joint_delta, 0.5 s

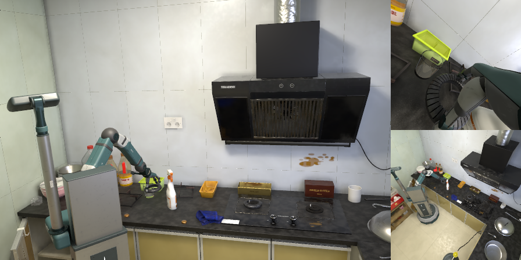R joints 64 37 107 -5 0, 339 -533 124, 3 -7 -100, 44 -89 8, 96, tips 17 -22 119, 21 107 124, 3 106 125. Torso joints 605. Base. Camera -1641 407 1041, 81 -54 -23, -56 -82 -5

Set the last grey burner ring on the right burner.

R548341753442506500t496523505i500474505m501486501 B500500500
